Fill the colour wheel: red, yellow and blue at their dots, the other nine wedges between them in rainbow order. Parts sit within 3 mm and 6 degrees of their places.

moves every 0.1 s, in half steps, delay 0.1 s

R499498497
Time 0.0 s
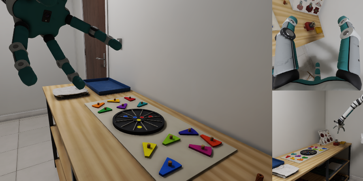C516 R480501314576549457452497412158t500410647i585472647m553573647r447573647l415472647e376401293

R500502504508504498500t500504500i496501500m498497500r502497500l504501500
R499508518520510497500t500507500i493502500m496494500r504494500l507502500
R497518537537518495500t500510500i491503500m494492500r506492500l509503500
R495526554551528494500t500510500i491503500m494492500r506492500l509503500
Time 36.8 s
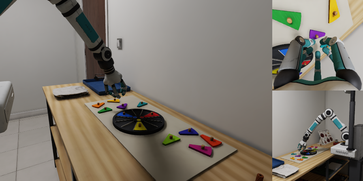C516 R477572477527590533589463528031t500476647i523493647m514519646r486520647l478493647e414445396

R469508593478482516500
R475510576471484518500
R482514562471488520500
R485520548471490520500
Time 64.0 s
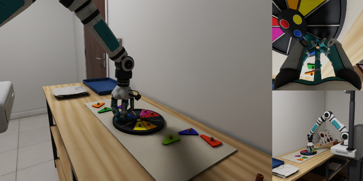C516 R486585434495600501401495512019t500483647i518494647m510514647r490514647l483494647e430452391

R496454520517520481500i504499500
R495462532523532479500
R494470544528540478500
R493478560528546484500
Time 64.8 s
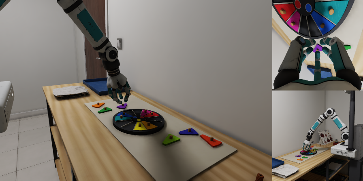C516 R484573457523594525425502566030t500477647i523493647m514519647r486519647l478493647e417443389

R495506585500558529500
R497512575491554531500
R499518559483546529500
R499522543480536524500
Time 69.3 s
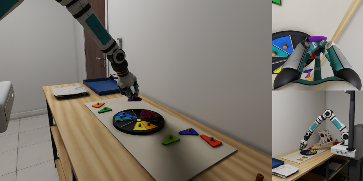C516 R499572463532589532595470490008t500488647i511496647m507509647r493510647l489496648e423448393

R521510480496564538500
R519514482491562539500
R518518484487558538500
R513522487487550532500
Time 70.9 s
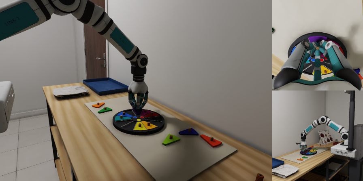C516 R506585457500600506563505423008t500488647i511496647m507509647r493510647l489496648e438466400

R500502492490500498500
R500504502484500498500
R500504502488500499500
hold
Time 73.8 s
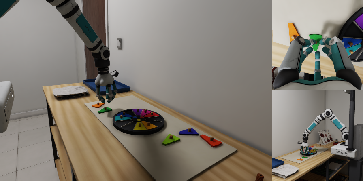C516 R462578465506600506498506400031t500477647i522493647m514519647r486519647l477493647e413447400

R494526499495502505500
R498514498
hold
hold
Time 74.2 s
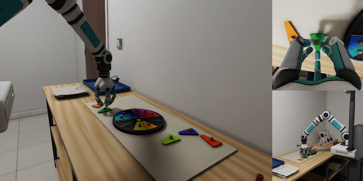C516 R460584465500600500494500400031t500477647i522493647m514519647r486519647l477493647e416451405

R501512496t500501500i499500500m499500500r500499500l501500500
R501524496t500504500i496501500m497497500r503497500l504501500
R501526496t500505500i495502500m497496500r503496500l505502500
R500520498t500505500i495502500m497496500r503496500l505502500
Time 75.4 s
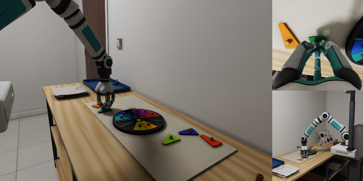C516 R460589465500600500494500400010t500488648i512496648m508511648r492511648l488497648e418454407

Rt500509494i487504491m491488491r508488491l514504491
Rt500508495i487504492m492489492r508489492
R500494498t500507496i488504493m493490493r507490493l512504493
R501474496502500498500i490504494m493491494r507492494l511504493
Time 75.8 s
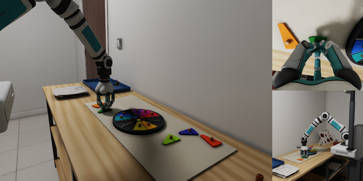C516 R460589465500600500494500400007t500489646i511496646m507510646r493509646l489496647e418454407

R502452492505494497500t500506497m494492495r506492495l510504494
R506442483513474489500i491503495r506493495
R512446472521452480500t500505497m494493495l509504495
R516456465520440474500i491503495
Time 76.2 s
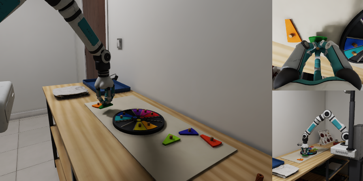C516 R461580463506600507508507401008t500489646i511496647m508510647r493510647l489497647e414448401

R521468462515434471500r505493495
R523478460509432469500i492503495m495493495l509503495
R524482458503432468500
R524484456497432469500
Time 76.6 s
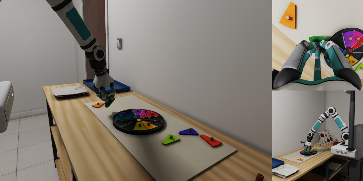C516 R466574456520595523556509418008t500489646i511496647m508510647r493510647l489497647e410439390

R525488454491434469500m495493496r505493496
R527492455486434472500
R527494455481434475500
R527494455477434476500t500505498
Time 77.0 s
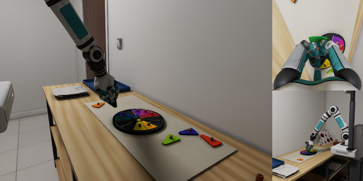C516 R472572447527592528588488455008t500489646i511496646m508510647r493510647l489497647e408436383

R527496455476434478500
R529498455473434482500
R528500457473434486500
R528504459469434491500
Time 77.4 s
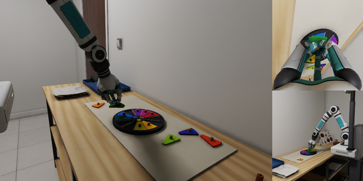C516 R478571437527593524595470506008t500489646i511496647m508510647r493510647l489497647e410436380

R526506459468432497500
R526508459469432503500
R525510463469432509500t500505497i492503496l508504495
R524514466470432514500
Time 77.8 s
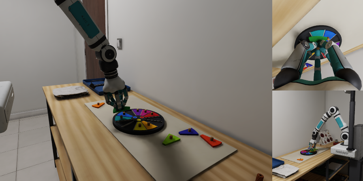C516 R483573429518597514578478558008t500489646i511496647m508510647r493510647l489497647e414437380

R521518470473434519500
R516524475479442522500
R512528482485454519500
R509530488491472512500
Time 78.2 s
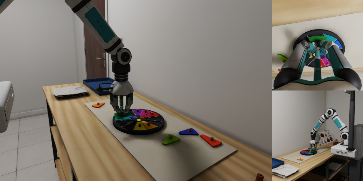C516 R487578423499600501545500589008t500489646i511496647m508510647r493510647l489497647e424444383

R504528493494486507500
R498518498
R498504500
hold
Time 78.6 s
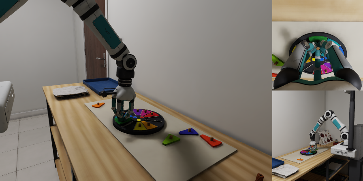C516 R488583422495600497536505593008t500489646i511496647m508510647r493510647l489497647e430449385

hold
R500506498502498502500
R500514498
R506512501
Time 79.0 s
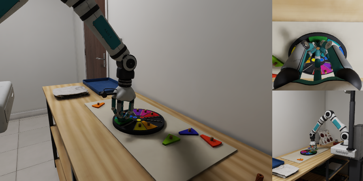C516 R488584422494600497535505594008t500489646i511496647m508510647r493510647l489497647e430449386

R511504507502500498500
R505504503508500492500
R497506495509500486500
R495502495507500489500
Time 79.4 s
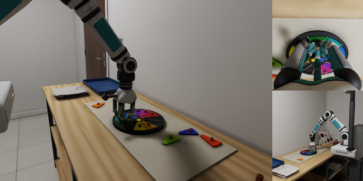C516 R489587423498600501535500594008t500489646i512496647m508510647r493510647l489497647e431450386

hold
hold
hold
hold
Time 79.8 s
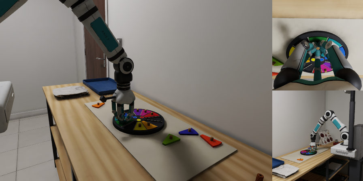C516 R489587423501600502535498594008t500489646i512496647m508510647r493510647l489497647e430449385

hold
R498500498t500502499i496502498m497496498r503497498l504502498
Rt500501500i499500500m500499500r500499500l501500500
Rt500499500i501500500m500501500r499500500l499500500
Rm500501500r499501500
Rt500499499i501500499m501501499l499500499
Rt500499499r499501499
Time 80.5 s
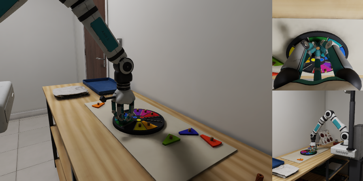C516 R489587423501600502535498594012t500487647i513496647m509512647r491511647l488496647e430449385

R500500498t500495500i505498500m503504500r497504500l495498500
Ri504498500m502503500r498503500l495498500
Rt500499501i501499500m500501500r500501500l498499500
R501482496502500498500t500497500i503499500m501502500r499502500l496498500
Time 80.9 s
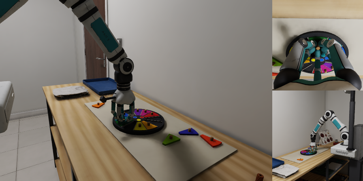C516 R489587423501600502535498594019t500483646i516495646m511514647r490514647l484495646e430449385

R503462495503500495500t500493500i506498500m503504500r497505500l494498500
R511452488507498485500m503505500r496505500l494498500
R520454482514496476500
R534460475517496469500
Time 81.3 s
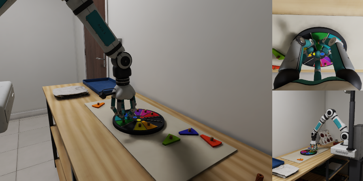C516 R491580421509599506533491594029t500477646i521493646m513518647r487518647l479493646e426445382

R546468469516496465500i501500500
R565476459512494466500
R585482451505492468500
R601488445497492479500
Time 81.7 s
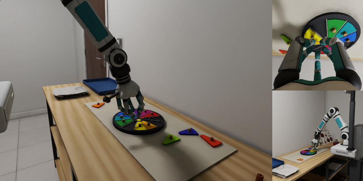C516 R504573414532593517525474593031t500476646i522493646m513519647r486519647l478493647e421440375

R608494440490492492500
R603502443484492507500
R592510449481492520500
R575514459483492531500
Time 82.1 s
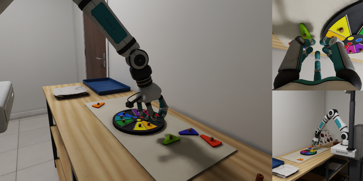C516 R526573402532594511518482597031t500476646i522493646m513519647r486519647l478493647e431445372

R558518468484494535500
R542522479487494532500
R528526486489496528500
R514528491494498519500
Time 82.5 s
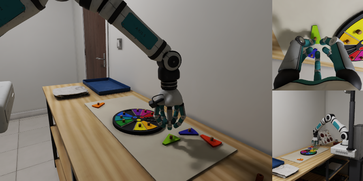C516 R537578396507600502516497599031t500476646i522493646m513519647r486519647l478493647e447460372

R507528495498498510500
R500520498
hold
hold
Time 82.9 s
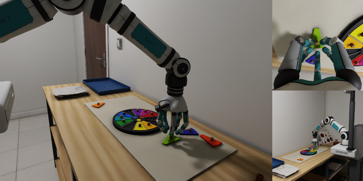C516 R539584395500600500515500599031t500476646i522493646m513519647r486519647l478493647e453469373

hold
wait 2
R500498502
hold
hold
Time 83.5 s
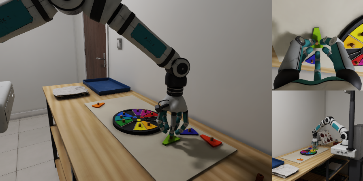C516 R539584395500600500515500599031t500476646i522493646m513519647r486519647l478493647e453469373

hold
R499512494t500502500i498501500m499497500r502498500l502501500
R502526492t500505500i496501500m497495500r503496500l505502500
R501528494i496501500r503495500
R498520498t500505500i495501500m497495500r504495500l505501500
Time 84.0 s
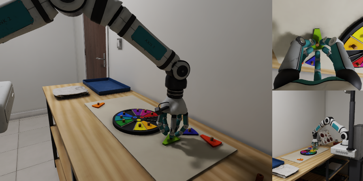C516 R539586394500600500515500599027t500478646i521493647m512517647r487518647l479493647e454471373

R498510500t500505500i495502500m497495500r504495500l505501500
Rt500504500i495502500m497495499r504495499l505502500
Rt500505500i495502500m496495499r504495499l505502500
Rt500505500i495502500m496496500r504495500l505502500
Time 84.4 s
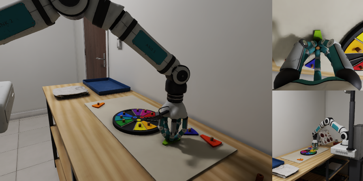C516 R539590394500600500515500599013t500485646i515495647m509512647r492512647l485495647e455472373

Rt500503500i495502500m498498500r503496500l506502500
Rt500501499i498501499r501498499l503501499
Rt500505497i494502496m496494496r504494495l506502496
Rt500508496i489503493m493490493r507490493l510503493
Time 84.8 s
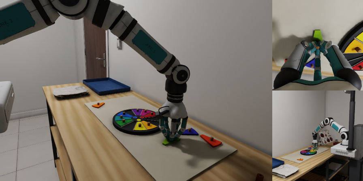C516 R539589394500600500515500599009t500486647i513496648m507510648r493510648l488496648e455472373

Rt500510494i487504491m492488491r508488491l513504491
R498498498t500509495i487504492m492489492
Rr508489492
Rl512504493
R498484500500502500500t500508496i489503494m493491494r507491494l511503494
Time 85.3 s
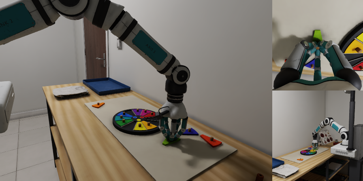C516 R539590394500600500515500599007t500487647i512496646m507509647r494508647l489496646e455472373

R496462501500504498500t500507496i490503494m494491494l510503494
R489446504505516489500i490503495m494492495r506492495l509503495
R478444505509536477500i491503495
R469450509512554472500t500506497m495492495
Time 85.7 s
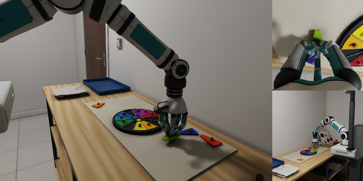C516 R539583395504600501520498598007t500487647i512496647m507509647r494509647l489496647e452467373

R464462512516564473500i491502495r506493495l508502495
R462472514522566476500
R458480515527566481500m495493495r505493495l508502496
R456484515528568486500
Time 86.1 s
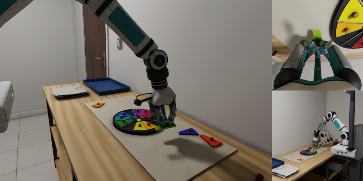C516 R532575398526596506559479578007t500487647i512496647m507509647r494509647l489496647e439451371

R456486515528568492500i492503496
R457488517529566498500
R457492519530566503500
R457496517529566507500i492502495
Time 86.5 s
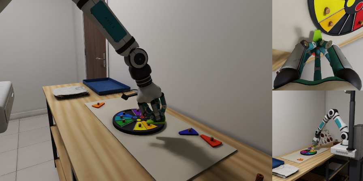C516 R523572402537592510586462535007t500487647i512496647m507509647r494509647l489496647e430444371

R455496517528566511500
R457498517528566512500
R457500517525568516500
R459502517522568519500
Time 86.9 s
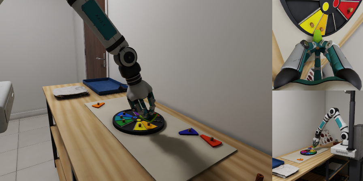C516 R514571406537592512592466481007t500487647i512496647m507509647r494509647l489496647e425441372

R461504518517568522500
R462508516513568525500
R464510514510570529500
R466512515504570530500
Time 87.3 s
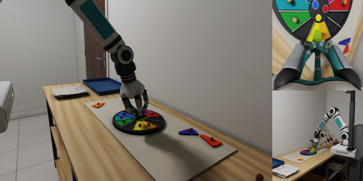C516 R505573410527596507573485434007t500487647i512496647m507509647r494509647l489496647e423441375

R470516514497568530500
R475522513493562529500
R482526508492554525500
R489528504492538517500
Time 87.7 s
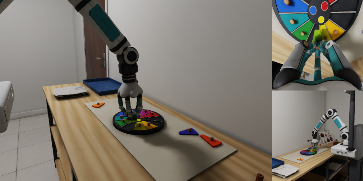C516 R498577413506600498534496406007t500487647i512496647m507509647r494509647l489496647e428445380

R494530501496520509500
R496524499499508504500
hold
R498500498500500500500
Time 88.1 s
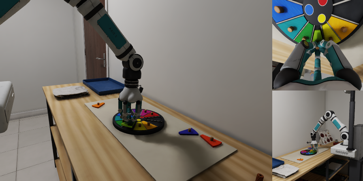C516 R496583414497600494516495401007t500487647i512496647m507509647r494509647l489496647e433450383

hold
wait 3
R500500498
hold
hold
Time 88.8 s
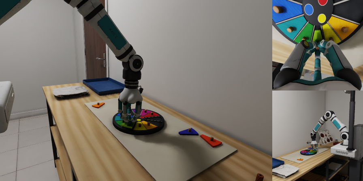C516 R496584414497600494516495401007t500487647i512496647m507509647r494509647l489496647e433450383

hold
R498504498496500501500
R500512500493502503500
R503512507
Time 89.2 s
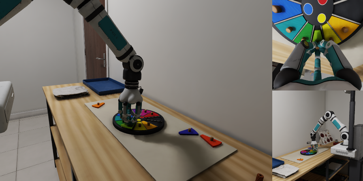C516 R496585414496600492515493401007t500487647i512496647m507509647r494509647l489496647e434451383

R506506510502500498500
R503504505510500494500
R497504495514500493500
R497502493512500494500
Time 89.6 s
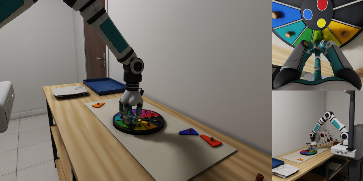C516 R497587416498600495515496401007t500487647i512496647m507509647r494509647l489496647e435453384

R499500496i493502496m496493495
hold
hold
R498500498t500503498i496501498m498496498r502496498l504501498
Rt500499500i499500500m500500501r499500500l499500500
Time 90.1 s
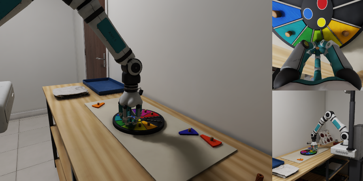C516 R497587415500600499515499401007t500487647i512496647m507509646r494509647l489496647e434451383

Ri501500500m500501500
Rr500501500l499500500
Rt500499500i501500500m501501500r500501500l499500500
Ri501499500m501501500r499501500
Rt500495500i504498500m503504500r497504500l495498500
R498496500t500498500i502499500m501502500r498502500l497499500
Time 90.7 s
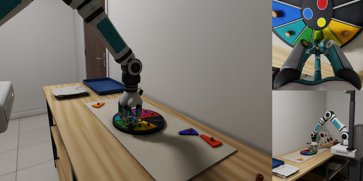C516 R497587415500600499515499401012t500485647i514495647m509511647r493510647l487496647e434451383

R496476501500500498500t500494500i506498500m503504500r497505500l493498500
R492454506504500493500t500493500i507498500m504505500r495506500l493498500
R479448520512500482500m504506500r495506500
R465454535518502473500t500497500
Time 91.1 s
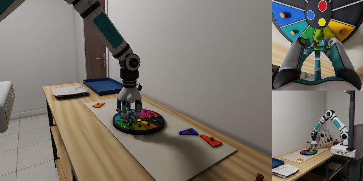C516 R496581417504600501515500401025t500478647i520493647m512516647r488516647l480494647e431448382

R454462551521502470500
R444470565525502471500
R433478579526502477500
R425482588526502485500
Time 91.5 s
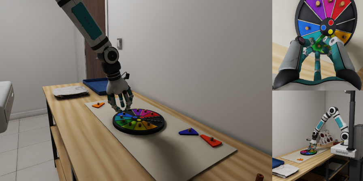C516 R486574430526595517514514402031t500476647i523493647m514519647r486519647l478493647e417439380

R423488595522500495500
R422492599516500504500
R420498601508500510500
R420502601502502517500
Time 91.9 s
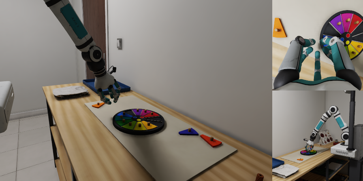C516 R470571452528591529514526405031t500476647i523493647m514519647r486519647l478493647e408436384

R425506598493502521500
R430512593482502525500
R439518580474502525500
R451522565472502524500
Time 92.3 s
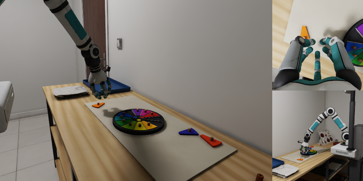C516 R454574473514597520509519402031t500476647i523493647m514519647r486519647l478493647e406441395

R465526545473502521500
R477528530478502516500
R488530516486500509500
R495528505
